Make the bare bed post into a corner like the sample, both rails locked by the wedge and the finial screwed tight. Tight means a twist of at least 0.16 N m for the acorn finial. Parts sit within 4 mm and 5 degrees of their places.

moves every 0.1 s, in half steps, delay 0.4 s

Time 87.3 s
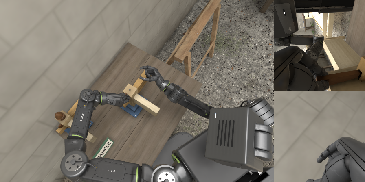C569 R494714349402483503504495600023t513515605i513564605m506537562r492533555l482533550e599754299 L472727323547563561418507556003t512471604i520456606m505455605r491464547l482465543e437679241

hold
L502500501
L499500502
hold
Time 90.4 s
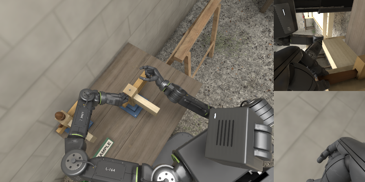C569 R494714350402483503504495600023t513515605i513564605m506537562r492533555l482533550e599754299 L471728324547564561418507556003t514472604i522456606m506455605r491464547l482465543e437679242

hold
hold
hold
L504510500
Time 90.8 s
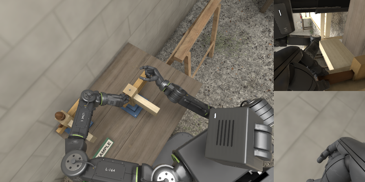C569 R494714350402483503504495600023t513515605i513564605m506537562r492533555l482533550e599754299 L472730324545564562417504556003t514472604i522456606m506455605r491464547l482465543e437680241

L504520500502502501500
L504530500
L504532500502502501500
L504530500502502501500
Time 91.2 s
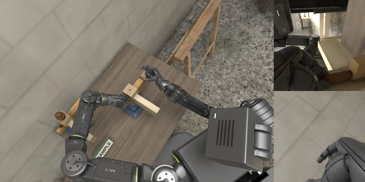C569 R494714350402483503504495600023t513515605i513564605m506537562r492533555l482533550e599754299 L472731324545564562418503556003t514472604i522456606m506455605r491464547l482465543e437680241

L504526500
L504522500
L504520500501502503500
L503518499
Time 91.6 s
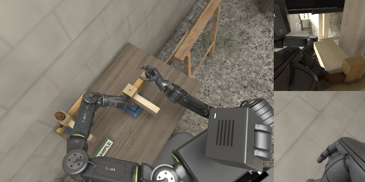C569 R494714350402483503504495600023t513515605i513564605m506537562r492533555l482533550e599754299 L472736324546563563418503558003t514472604i522456606m506455605r491464547l482465543e437682243

L503514499
L503508499502500501500
hold
hold
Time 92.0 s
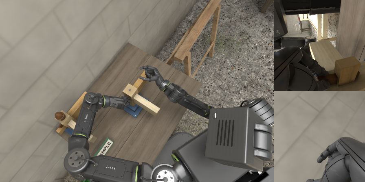C569 R494714350402483503504495600023t513515605i513564605m506537562r492533555l482533550e599754299 L473740324546563562419502559003t514472604i522456606m506455605r491464547l482465543e438684244

hold
L503500499
L503502499
hold
